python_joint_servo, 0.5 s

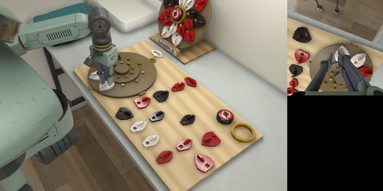R joints -94 98 73 126 74 99 135, 546 181 86, 0 0 -100, -16 99 0, 16. Torso joints 590. Base. Camera 95 -487 787, 49 51 -71, 71 -70 -2
arm.servo_j([-1.636, 1.709, 1.277, 2.207, 1.285, 1.722, 2.364])
arm.gripper.move(0.016)
torso.move(0.590)
base.move(0.000, 0.000, 0.000)

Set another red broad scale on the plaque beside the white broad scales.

arm.servo_j([-1.304, 1.798, 1.279, 2.259, 1.206, 1.644, 2.123])
arm.gripper.move(0.019)
